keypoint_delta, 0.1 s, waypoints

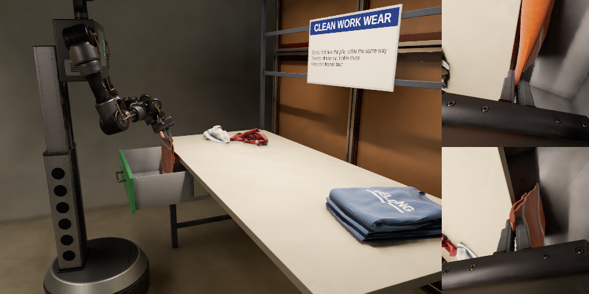R -277 423 1841, 34 93 13, -87 37 -33, 5. L -366 424 2072, 35 93 12, -89 37 -28, 5. Base. Camera 1340, 0 24 97, 100 1 0

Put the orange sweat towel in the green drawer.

R481521491497501499506497502 L482521495503498501495501499 B499500500
